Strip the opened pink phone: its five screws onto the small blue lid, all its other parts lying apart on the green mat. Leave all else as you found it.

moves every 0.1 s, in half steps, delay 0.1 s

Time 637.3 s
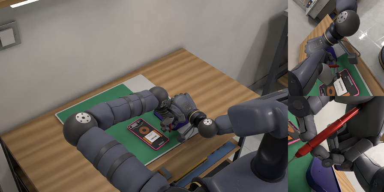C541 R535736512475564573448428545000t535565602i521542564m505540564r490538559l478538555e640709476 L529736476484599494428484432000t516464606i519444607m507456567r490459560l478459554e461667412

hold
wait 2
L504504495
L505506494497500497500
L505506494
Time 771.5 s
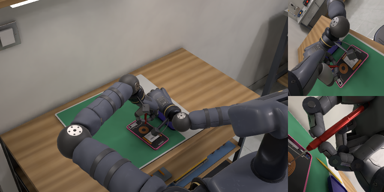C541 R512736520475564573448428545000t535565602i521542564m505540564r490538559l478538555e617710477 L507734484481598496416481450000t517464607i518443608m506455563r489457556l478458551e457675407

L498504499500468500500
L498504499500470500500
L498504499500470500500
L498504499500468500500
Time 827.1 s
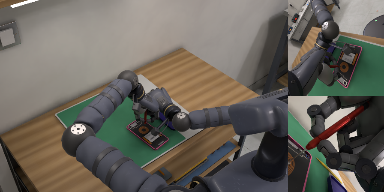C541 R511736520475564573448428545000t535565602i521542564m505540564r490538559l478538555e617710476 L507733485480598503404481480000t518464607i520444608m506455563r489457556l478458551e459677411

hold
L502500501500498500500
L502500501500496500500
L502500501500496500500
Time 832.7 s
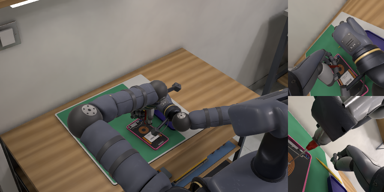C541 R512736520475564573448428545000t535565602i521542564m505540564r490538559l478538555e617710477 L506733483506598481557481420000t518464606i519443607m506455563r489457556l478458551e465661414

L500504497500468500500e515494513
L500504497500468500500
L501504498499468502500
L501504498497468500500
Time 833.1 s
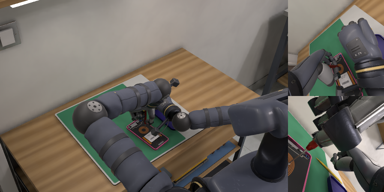C541 R512736520475564573448428545000t535565602i521542564m505540564r490538559l478538555e617710477 L506733483510598483575481436000t518464606i519443607m506455563r489457556l478458551e468660416

L501504498498468499500
L500504497500468500500
L500504497500468500500
L501504498500468500500
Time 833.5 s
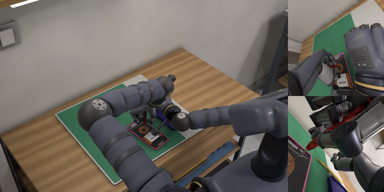C541 R511736520475564573448428545000t535565602i521542564m505540564r490538559l478538555e617710477 L507733482514598485588481456000t518464606i519443607m506455563r489457556l478458551e471661419

L501504498497468500500
L500504500497468500500e518502515
L501504498500468500500
L501504498500468500500
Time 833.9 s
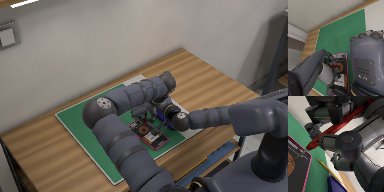C541 R511736520475564573448428545000t535565602i521542564m505540564r490538559l478538555e617710477 L507733483517598489596481478000t518464606i519443607m506455563r489457556l478458551e474662422

L501504498498468499500
L501504498498468499500
L501504498500468500500
L501504498500468500500
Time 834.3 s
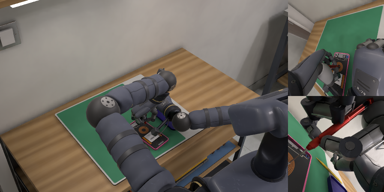C541 R511736520475564573448428545000t535565602i521542564m505540564r490538559l478538555e617710477 L507733483519598493598481501000t518464606i519443607m506455563r489457556l478458551e476663424

L501504498500470500500e512500507
L500504500497476500500
L500504500497482500500
Lt499492496
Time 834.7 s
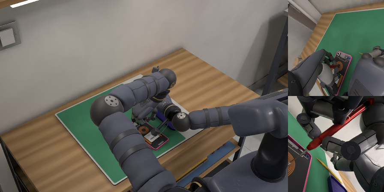C541 R511736520475564573448428545000t535565602i521542564m505540564r490538559l478538555e617710477 L508733483520598497596481521000t518464606i519443607m506455563r489457556l478458551e478663425

hold
hold
hold
hold
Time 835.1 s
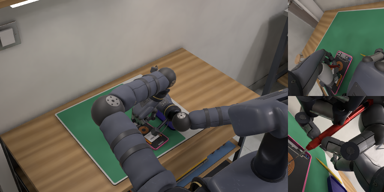C541 R512736520475564573448428545000t535565602i521542564m505540564r490538559l478538555e617710477 L508733483520598498595481525000t518464606i519443607m506455563r489457556l478458551e479664426

hold
L500500500
L500496500
L500494500500514500500
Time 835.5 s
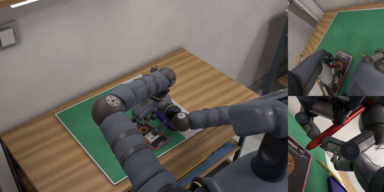C541 R512736520475564573448428545000t535565602i521542564m505540564r490538559l478538555e617710477 L508733483520598498595481525000t518464606i519443608m506455563r489457556l478458551e479663426

L498492499497532500500t500494497i500504499
L497494500497552500500
L499496502500570500500
L499498502500584500500e469486474
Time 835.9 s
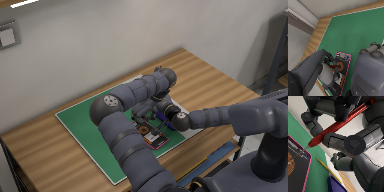C541 R511736520475564573448428545000t535565602i521542564m505540564r490538559l478538555e617710477 L507732483519598492598481503000t517464607i518443608m506455563r489457556l478458551e477662424

L497498503500594500500t500493496i501504498
L499498502500598500500t500492496i501505498e458490463
L499500502501598498500t500491495i501506497
L500500503501598498500
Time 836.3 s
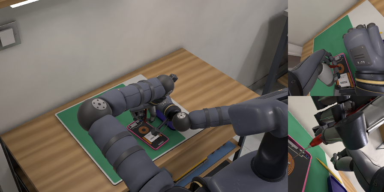C541 R511736520475564573448428545000t535565602i521542564m505540564r490538559l478538555e617710477 L507732483510598482578481440000t517464607i519443608m506455563r489457556l478458551e469660418

L500500503500598500500e461510462
L502500501500598500500
L502498501500598500500e467512465
L502500501500596500500
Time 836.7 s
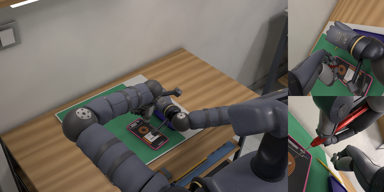C541 R511736520475564573448428545000t535565602i521542564m505540564r490538559l478538555e617710477 L506732483495598480517481403000t517464607i518443608m506455563r489457556l478458551e460662409

L502500501501594498500
L502500501501594498500
L502500501500594500500
L502500501500596500500e502534510
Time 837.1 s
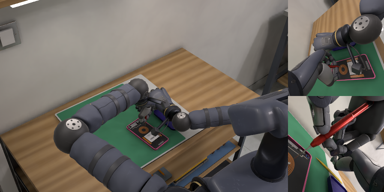C541 R511736520475564573448428545000t535565602i521542564m505540564r490538559l478538555e617710477 L506732484483598488449481416000t517464607i518443608m506455563r489457556l478458551e456668405

L503502500500598500500
L503502500500590500500
L503502500500576500500
L503502500500558500500e517510520
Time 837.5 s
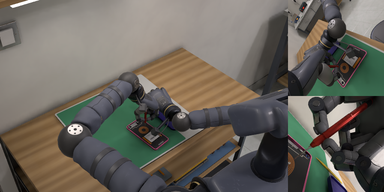C541 R511736520475564573448428545000t535565602i521542564m505540564r490538559l478538555e617710477 L506732484480598501407481468000t517464607i518443608m506455563r489457556l478458551e458675409

L501502498502540501500t500493496i501505498
L500502500502520501500i501504498
L500502500500502500500
L500502500500494500500
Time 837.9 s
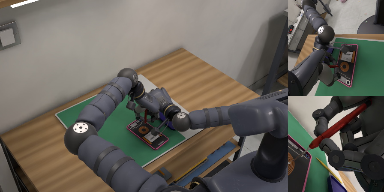C541 R511736520475564573448428545000t535565602i521542564m505540564r490538559l478538555e617710477 L507733485481598508402481499000t517464607i519443608m506455563r489457556l478458551e460677412

L500502500500490500500
L500500500500488500500
L498500499500488500500
L498500499500488500500
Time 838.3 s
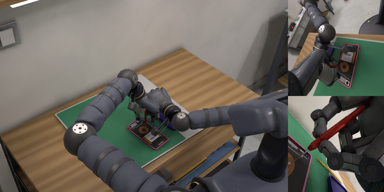C541 R511736520475564573448428545000t535565602i521542564m505540564r490538559l478538555e617710477 L507733485481598507402482492000t517464607i519443608m506455563r489457556l478458551e460677412

L500502500500486500500
L500502500500488500500
L500502500500490500500
L500502500500492500500
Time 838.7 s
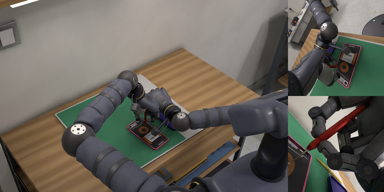C541 R511736520475564573448428545000t535565602i521542564m505540564r490538559l478538555e617710477 L507733485480598505403482483000t517464607i519443608m506455563r489457556l478458551e459677410

hold
hold
Lt501492496i501505498
hold
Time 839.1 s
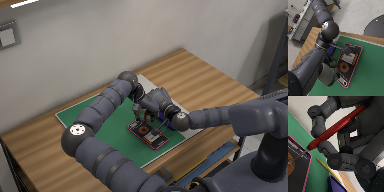C541 R511736520475564573448428545000t535565602i521542564m505540564r490538559l478538555e617710477 L507733485480598504404482480000t517464607i519443608m506455563r489457556l478458551e459677410

hold
hold
hold
L500502497500498500500
